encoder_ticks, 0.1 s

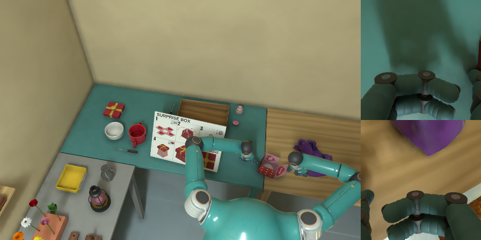R joints 106 74 -86 122 -108 94 0, 474 -286 93, 20 -39 -90, -32 -89 31, 34, tips 0 -72 147, 12 -22 98, -12 -22 98. L joints 105 42 -88 95 -111 63 -22, 557 11 12, 29 -13 -95, -26 -96 5, 34, tips 0 73 146, 12 22 98, -12 22 98. Torso joints 400. Base. Camera -477 182 1647, 60 14 -79, 21 -98 -1
3248,2890,1075,3442,820,3118,2053,34,0,-72,147,12,-22,98,-12,-22,98,3243,2521,1049,3126,787,2768,1799,34,0,73,146,12,22,98,-12,22,98,400,0,0,2048

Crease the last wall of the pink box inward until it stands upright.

3283,2796,1071,3392,852,3205,2092,36,0,-75,146,12,-22,98,-12,-22,98,3246,2519,1043,3125,789,2765,1801,37,0,76,145,12,22,97,-12,22,97,401,0,0,2048
